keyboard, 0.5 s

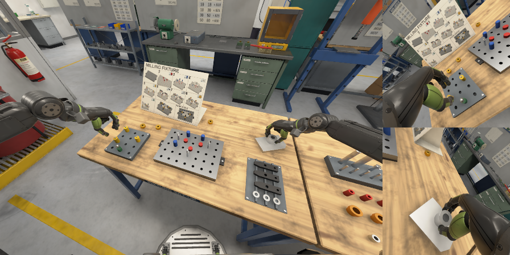R 422 530 432, 1 100 0, -43 0 90, 33, tips 15 23 124, 24 72 125, 6 71 125, -10 40 62, -21 39 56. L -343 411 379, 0 100 -1, -40 -1 -91, 27, tips 15 -26 124, 24 -68 125, 6 -68 125, -10 -41 66, -22 -39 60. Base. Head -1 46. Camera 573, 0 72 69, 100 0 0

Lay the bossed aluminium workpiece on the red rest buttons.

R> a37 r40 s3 e3 x15 thumb 0 1 0 ring 0 0 -3 little 0 1 -4 L> d1
